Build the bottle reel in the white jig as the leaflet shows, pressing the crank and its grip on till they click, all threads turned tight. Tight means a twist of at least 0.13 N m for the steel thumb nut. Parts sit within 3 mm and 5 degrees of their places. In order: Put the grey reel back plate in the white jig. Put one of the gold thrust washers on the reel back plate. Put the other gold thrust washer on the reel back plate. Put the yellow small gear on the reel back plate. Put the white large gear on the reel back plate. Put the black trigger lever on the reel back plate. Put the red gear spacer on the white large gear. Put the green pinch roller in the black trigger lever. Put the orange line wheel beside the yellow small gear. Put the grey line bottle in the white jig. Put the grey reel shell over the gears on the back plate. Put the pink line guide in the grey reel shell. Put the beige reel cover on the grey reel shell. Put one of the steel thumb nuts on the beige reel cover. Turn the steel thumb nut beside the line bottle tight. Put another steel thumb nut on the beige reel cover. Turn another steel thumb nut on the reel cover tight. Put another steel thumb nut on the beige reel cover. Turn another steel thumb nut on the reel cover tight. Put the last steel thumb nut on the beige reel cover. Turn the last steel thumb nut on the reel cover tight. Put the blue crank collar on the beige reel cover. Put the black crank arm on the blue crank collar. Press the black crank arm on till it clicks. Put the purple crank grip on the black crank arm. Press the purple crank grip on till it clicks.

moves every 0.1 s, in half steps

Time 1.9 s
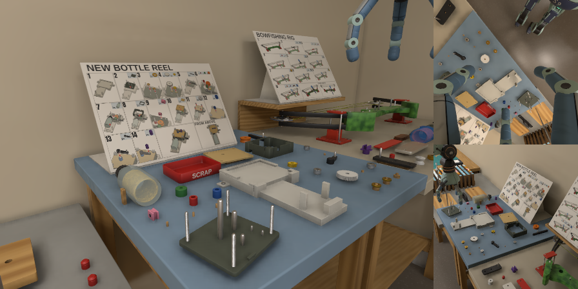C515 R571498368502600500448500415115t500433647i556532647m444532647e632410313

R399554446500504504500
R399554446500504504500
R399554446499504502500
R398554448499504502500
R398554448499506502500
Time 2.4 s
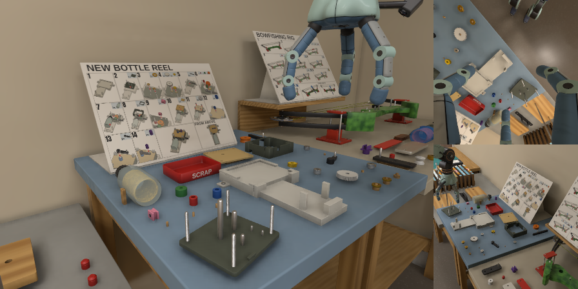C515 R543512354501600500445500417116t500433646i557533647m443533647e615417317

R399554446
R399554446501504503500
R398554448501504503500
R399556446499504502500
R401554447498504503500
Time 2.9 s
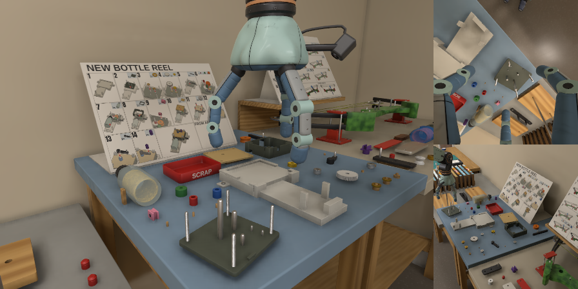C515 R516527339501600500441501419117t500433646i557533647m443533647e593431317

R408554452500504504500
R434556466
R464554482499502502500
R484534495
Rm499500500
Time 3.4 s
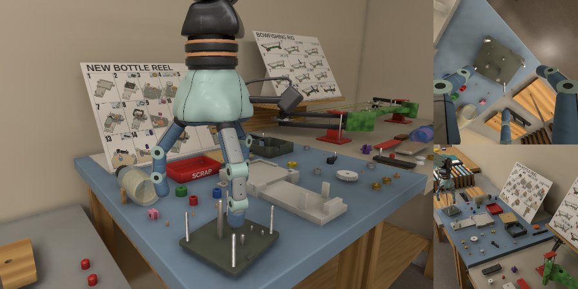C515 R501540331501600500439500420117t500433646i557533647m443533647e580445315

hold
R500500500
hold
hold
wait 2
R504520505500498500500
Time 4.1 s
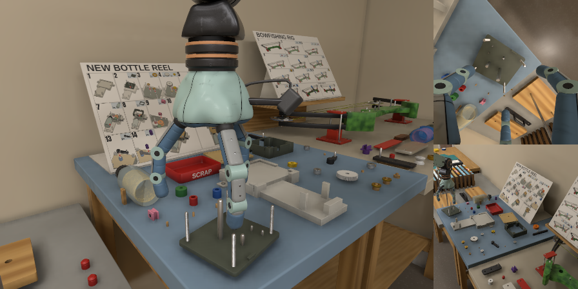C515 R500540331500600500439500421117t500433646i557533647m442533647e580445315

R507542507500496500500
R507550504
R503548502502498501500
R502542501
R500532500
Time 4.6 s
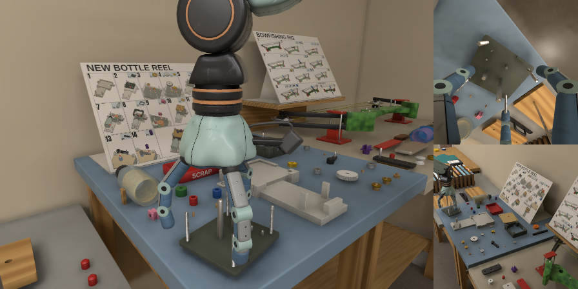C515 R502553332500600500441500419117t500433646i557533647m442533647e577448316

R500516500
R500506500
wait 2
Rt500505500i496498500m504498500
hold
Rt500505500
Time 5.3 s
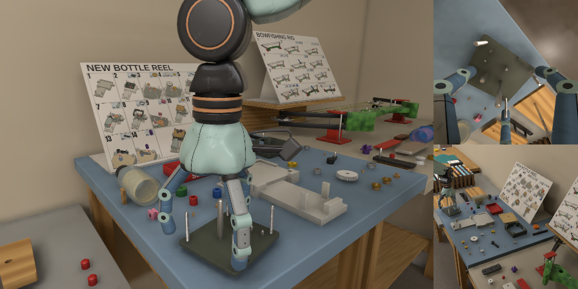C515 R502555332499600500441500419111t500437646i555532647m444532647e577449317

Ri496498500m504498500
Ri496498500m504498500
Rt500502500i496498500
Rt500503500i496497500m504498500
Rt500503500i496497500m504498500
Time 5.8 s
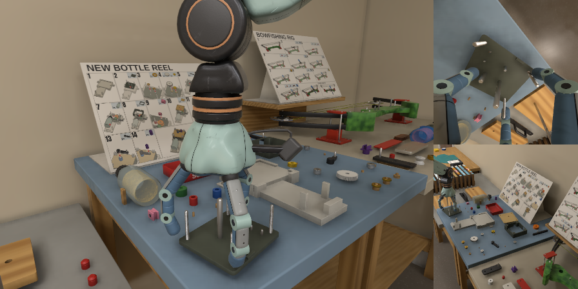C515 R502555332499600500441500419100t500441646i550529647m450529647e577449317

Rt500503500i496497500m504498500
Rt500503500i496497500m504498500
Rt500503500i496498500m504498500
Rt500504500i501500500m504498500
Rt500499500i501500500m504497500
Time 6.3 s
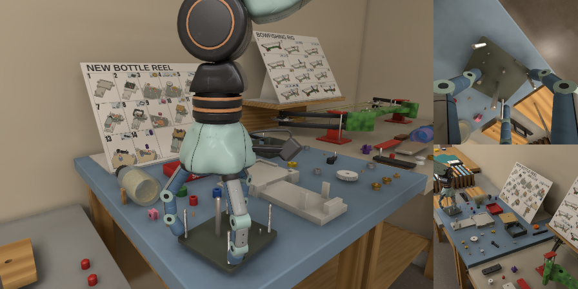C515 R502555332499600500441500419091t500445646i547527647m455526647e577449317

Rm504497500
Rt500500501i499500500m501499500
Rt500505500i494497499m504497499
Rt500509500i490494499m508495499
hold
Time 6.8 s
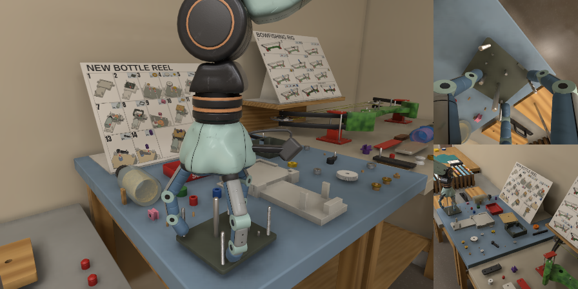C515 R502555332499600500441500419079t500448647i541524646m461522646e577449317

Rt500509499i491495499m509495499
Rt500510499i491495499m509495499
Rt500509499m507496498
Rt500509500i493496499m507496495
hold
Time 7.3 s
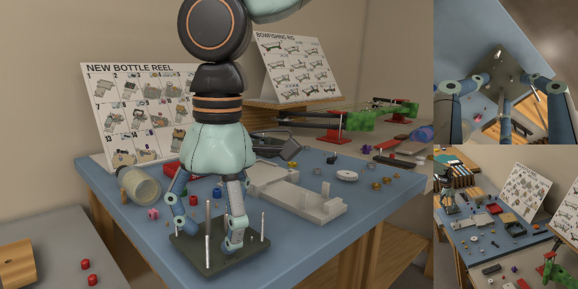C515 R502555332499600500441500419054t500460646i530517645m473516642e577449317

Rt500503500i497499499m502499497
Rt500494501i506503501m493504502
Rt500481502i519511503m479512506
Rt500473500i528516502m470517505
Rt500478500i523514501m472516503
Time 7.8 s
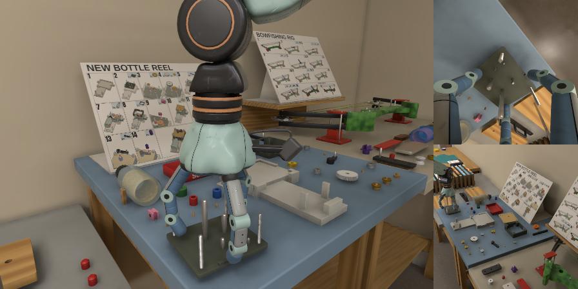C515 R502555332499600500441500419098t500441647i549528648m452528647e577449317

Ri514508499m484509500
Rm494503499
hold
Rt500499499
hold
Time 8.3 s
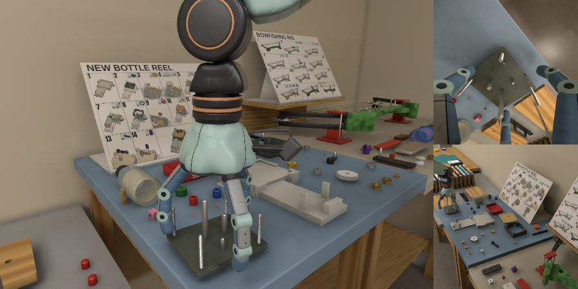C515 R502555332499600500441500419118t500433647i558533646m442533646e577449317

hold
hold
R500496500
R500474500
R500450500
R501436498
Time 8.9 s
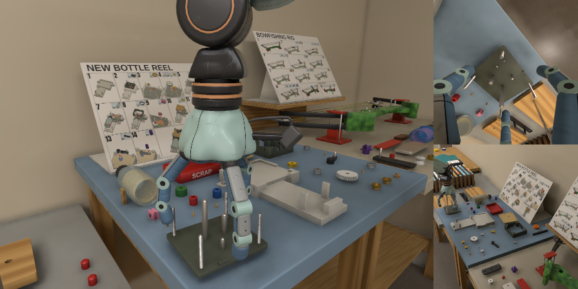C515 R502549332499600500441500419118t500433646i558533646m442533646e578447316

R500440500
R500464500
hold
hold
hold
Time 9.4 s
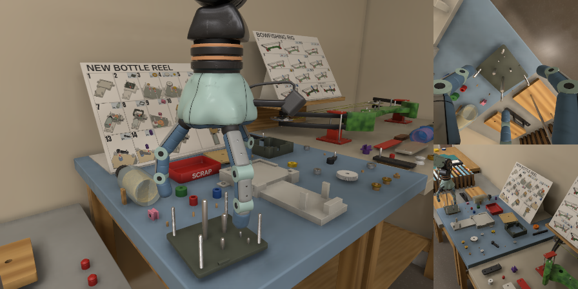C515 R502541332499600500441500419118t500433646i558533646m442533646e581444316

R487490501498518499500
R476484501498536499500
R473498502500540500500
R476512501500536500500
R487512501500522500500
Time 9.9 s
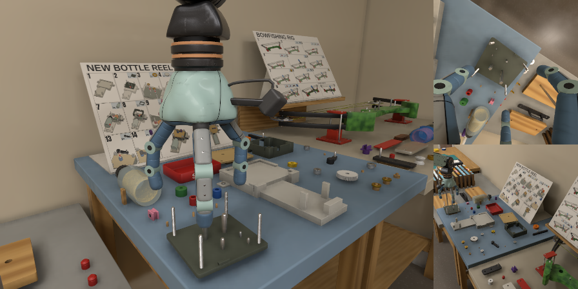C515 R496540332500600500420500440118t500433646i558533646m442533646e577449316

R497504501
hold
hold
hold
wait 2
R500520500
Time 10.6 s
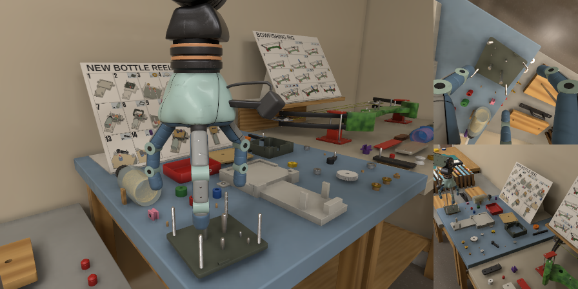C515 R496541332500600500419500441118t500433646i558533646m442533646e577449316

R498540499
R497550501
R499548502
R500540500
R500528500
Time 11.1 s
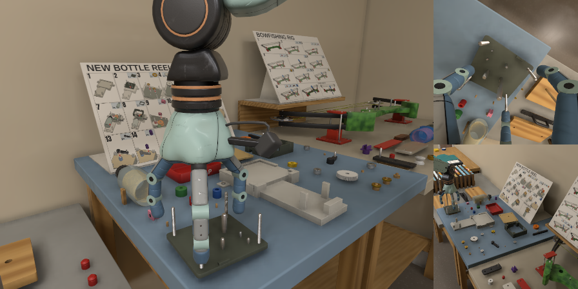C515 R496552332500600500419500441118t500433646i558533646m442533646e574454317

R500516500
R500506500
hold
hold
Rt500506500i495497500m505497500
hold
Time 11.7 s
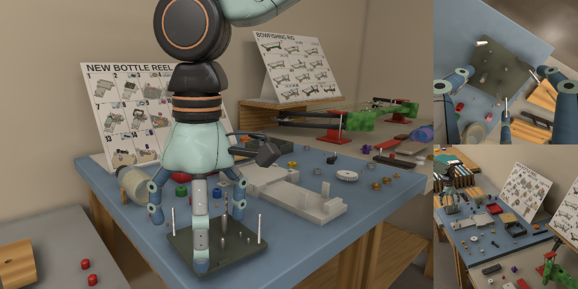C515 R496554332500600500419500441116t500434646i557533646m443533646e573455317

Rm506497500
Ri495497500m506497500
Rt500501500i495497500m506497500
Rt500502500i495497500m505497500
Rt500503500i501500500m505497500
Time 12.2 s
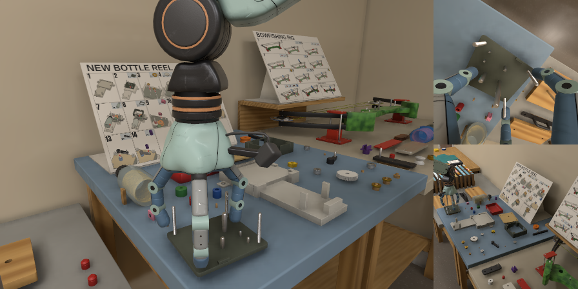C515 R496554332500600500419500441102t500439646i551529646m451529646e573455317

Rt500504500i502501500m505497500
Rt500504500m505497500
Rt500504500m505497500
Rt500504500m505497500
Rt500504500m500500501
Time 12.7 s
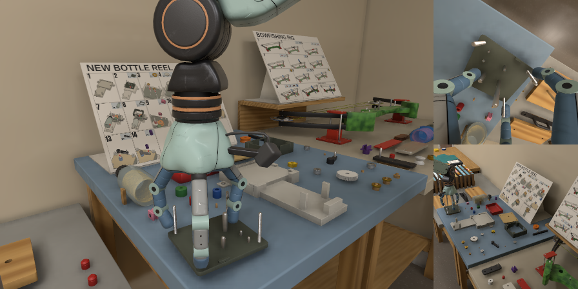C515 R496554332500600500419500441094t500444646i552530646m457525646e573455317

Rt500502500i495497500m504497500
Rt500505500i490495500m508494499
Rt500505500i490494500m510493499
Rt500508500i491495500m510493499
hold
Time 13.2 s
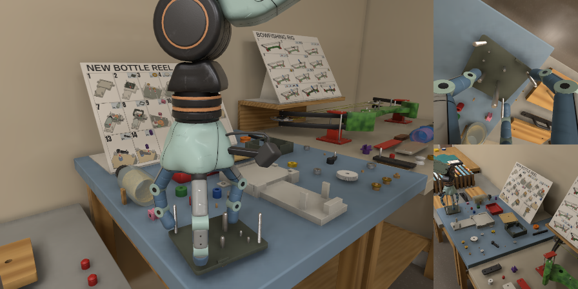C515 R496554332500600500419500441084t500446646i545526646m462522646e573455317

Rt500510500i492495500m509494499
Rt500508499i492495499m507496496
hold
Rt500498501i502501501m496502500
Rt500485502i514508502m480512504
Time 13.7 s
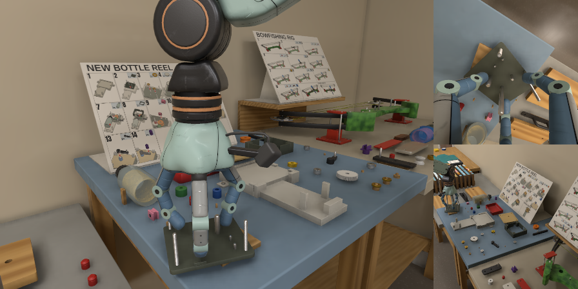C515 R496554332500600500419500441062t500457646i535520646m472516643e573455317

Rt500477501i522513501m471517504
Rt500481500m476514502
Rt500489499
hold
hold
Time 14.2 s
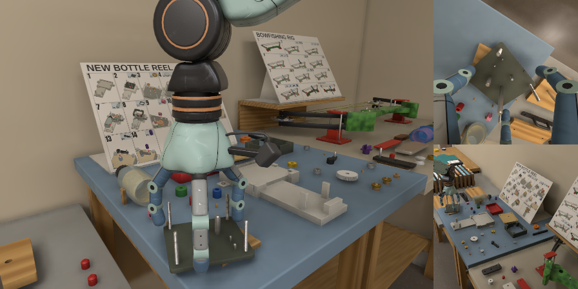C515 R496554332500600500419500441116t500433647i557533647m443533647e573455317

hold
hold
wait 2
R500496500
R500474500
R500450500
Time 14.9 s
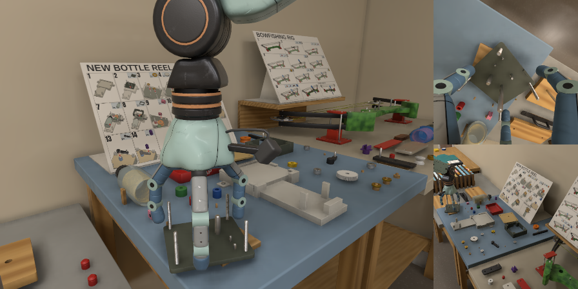C515 R496552332500600500419500441117t500433647i557533647m443533647e574454317

R500438500
R500440500
R500466500
R500488500
Ri501500500
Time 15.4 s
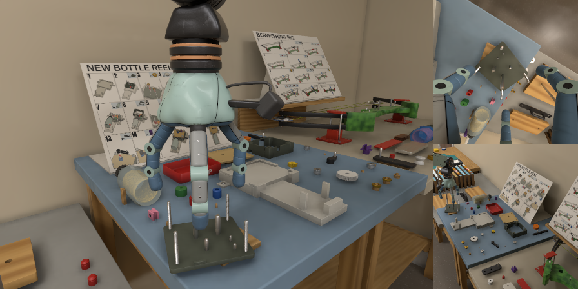C515 R496541332500600500419500441117t500433647i557533647m443533647e577449316

hold
R499504502500504500500
R490518505500524500500
R479534508500542500500
R479546508500538500500
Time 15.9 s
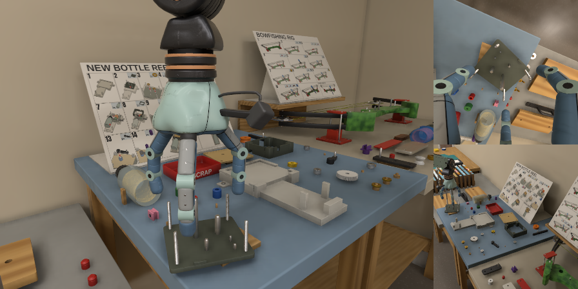C515 R494544333500600500411500455117t500433647i558533647m443533647e574454316

R488550504500526500500
R496542502
R499530502
R500516500
R500506500
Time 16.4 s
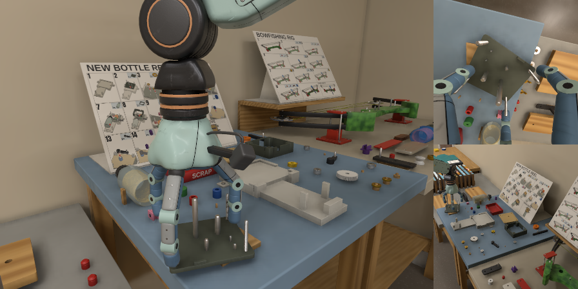C515 R492554334500600500406500466117t500433647i558533647m443533647e571459317

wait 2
Rt500505500i496498500m504498500
hold
Rt500505500m504498500
Ri496498500m504498500
Rt500502500i496498500m504498500
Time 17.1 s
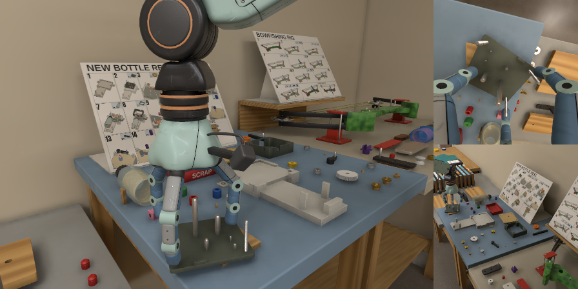C515 R492554334500600500406500466108t500438647i554531647m447531647e571459317

Rt500497500m504498500
R500500500500502500500i496498500m504498500
Ri496498500m504497500
Ri496498500m504497500
Ri496498500m504497500
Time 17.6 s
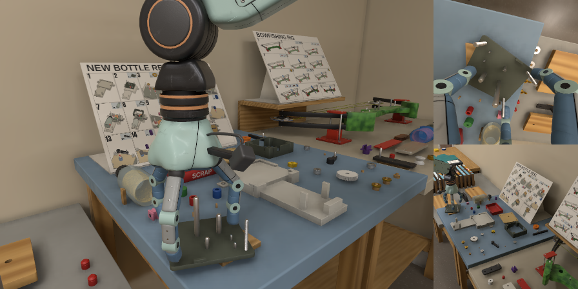C515 R492554334500600500406500467101t500435647i549528647m453527647e571459317

Ri496498500m504498500
Ri496498500m504498500
Ri496497500m504498500
Ri496497500m504498500
Ri496497500m504498500
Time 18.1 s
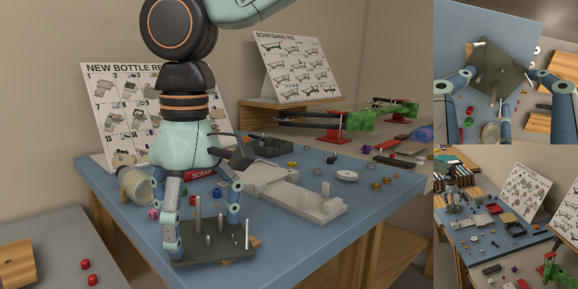C515 R492554334500600500406500467093t500435647i544525647m458524647e571459317

Ri496497500m504498500
Ri496498500m504497498
Ri496498500m504497497
Ri496498498m505497494
Ri496497497m504498494
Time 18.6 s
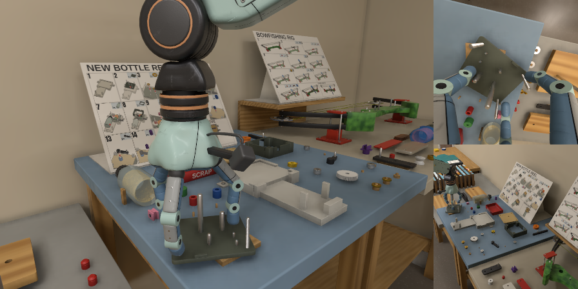C515 R492554334500600500406500467083t500435647i539522646m465520642e571459317

Ri496497496m504498494
Ri495497494m504498494
Ri495498494m504498494
Ri496498494m504498495
Ri496498494m504498497
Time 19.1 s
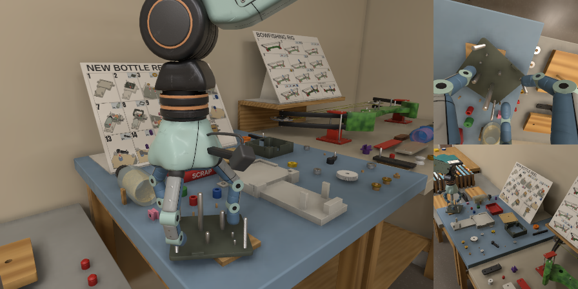C515 R492554334500600500406500466073t500435647i532518638m472516634e571459317

Ri496497494m504498498
Ri496497496m504498500
Ri496497498m505497500
Ri496498499
Rm505497500
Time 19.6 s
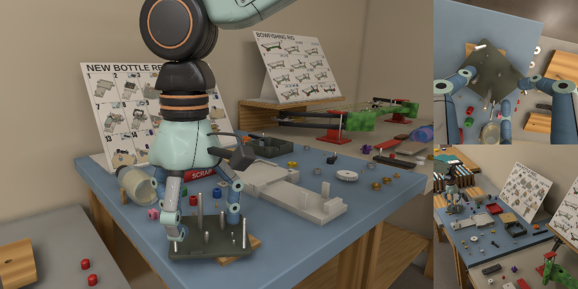C515 R492554334500600500406500466064t500435647i526514633m478513633e571459317

Ri495498500m505497500
Ri495498500m505497500
Ri495498500m505497500
Rt500499500i495497500m505497500
Rt500498500i496497500m505497500
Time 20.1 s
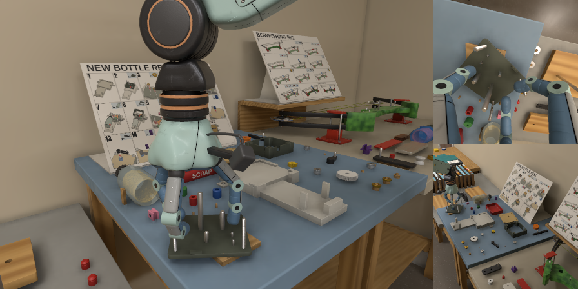C515 R492554334500600500406500466054t500435647i519511633m485509633e571459317

Rt500496500i496497500m505497500
Rt500496500i495497500m505497500
Rt500495500i495498500m505497500
Rt500495500i495498500m505497500
Rt500495500i495497500m505497500
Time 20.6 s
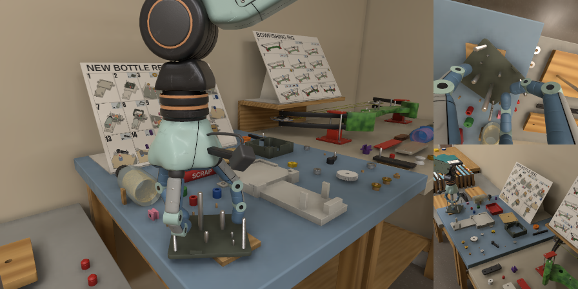C515 R492554334500600500406500466049t500427647i513508633m492505633e571459317

Rt500496500i495497500m505497500
Rt500496500i495497499m504498499
Rt500497500i495497499
Rt500497500i495497499
Rt500498500i495497500
Rt500500501i499499499m502499499
Rt500504502i496498497m505498497
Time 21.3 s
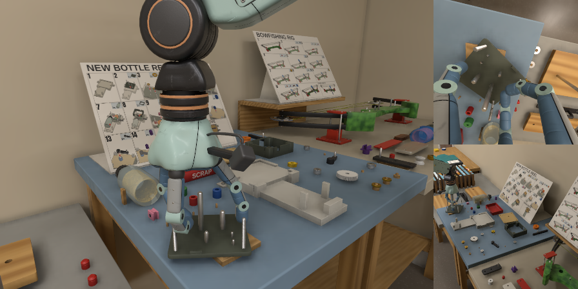C515 R492554334500600500406500466046t500421647i507504634m494502633e571459317

Rt500503500i496498499m502500499
Rt500501499
hold
Rt500500499
Rt500501500
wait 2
Ri498499498
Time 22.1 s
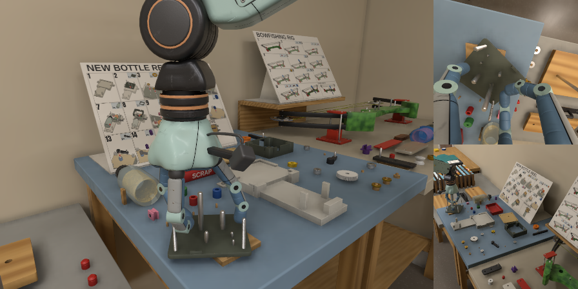C515 R492554334500600500406500467043t500424647i506503634m494501634e571459317

Rt500516501i528517511m472518512
Rt500511501i547528512m454528513
Rt500506499i549529510m451529510
Rt500499499i532519502m468519502
Rt500497499
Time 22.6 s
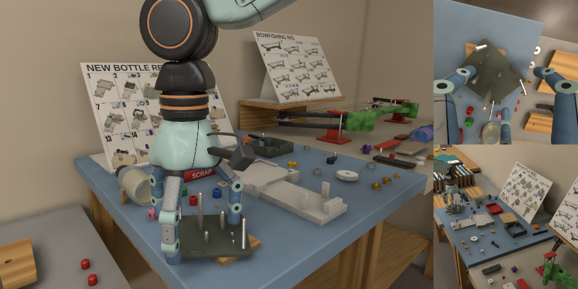C515 R492554334500600500406500467113t500434647i556532647m445531647e571459317

hold
Rt500499500
hold
hold
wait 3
R500494500
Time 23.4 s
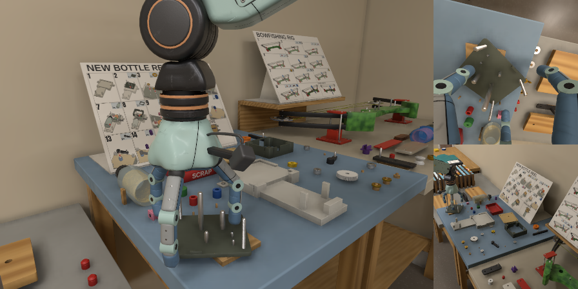C515 R492554334500600500406500467117t500433647i558533646m442533646e571459317

R500470500
R500446500
R501438498
R501446498
R500470500
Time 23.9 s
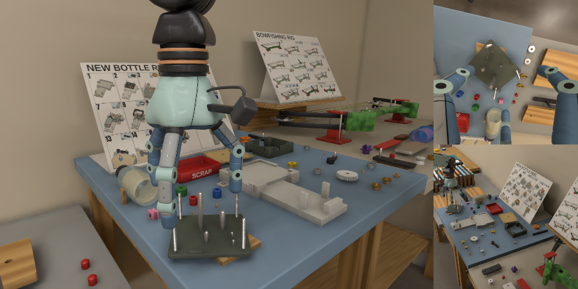C515 R492541334500600500406500466117t500433647i558533646m442533646e574454317

hold
R500500500
hold
R500496504500504500500
R502488515500516500500
R506488525500526500500
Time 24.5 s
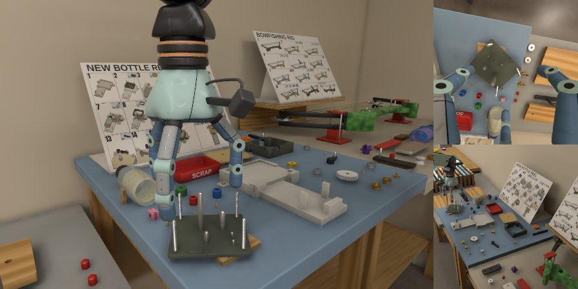C515 R492539335500600500404500472117t500433647i558533646m442533646e574454317

R506500525500528500500
R503512521500524500500
R501512513500514500500
hold
hold
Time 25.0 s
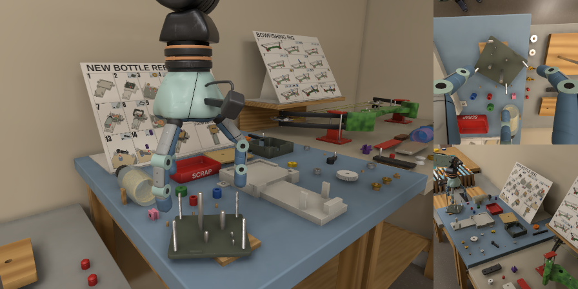C515 R493540340500600500401500489117t500433647i558533646m442533646e574455319

hold
hold
hold
R501520498
R501540498
R501548498
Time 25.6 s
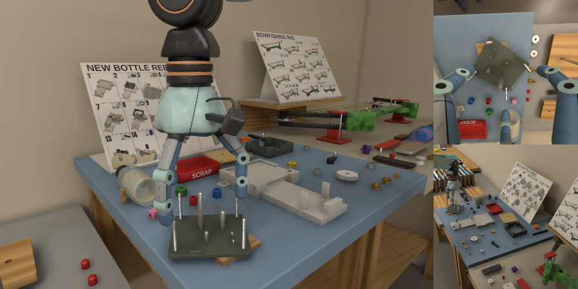C515 R493546340500600500401500488117t500433647i558533646m442533646e574456319

R498546499499500502500
R500540500
R500530500
R500516500
hold
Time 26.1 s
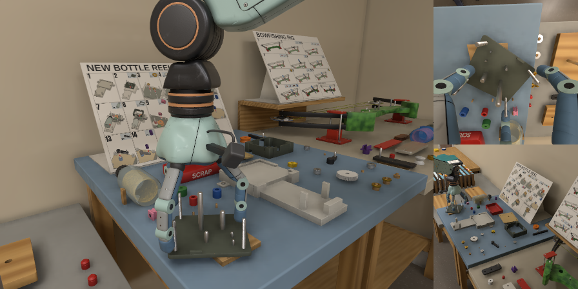C515 R493554339500600500401500488117t500433647i558533646m442533646e572459320

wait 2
Rt500506500i495497500m505498500
hold
Ri495497500m505497500
Ri495497500m505497500
Rt500501500i495497500m505497500
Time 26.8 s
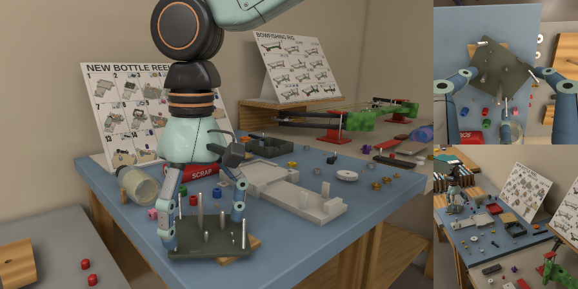C515 R493554339500600500401500488105t500439647i553530646m448530646e572459320

Rt500501500i495497500m505497500
Rt500503500i495497500m505497500
Rt500504500i495497500m505497500
Rt500504500i495497500m505497500
Rt500504500i495497500m505497500
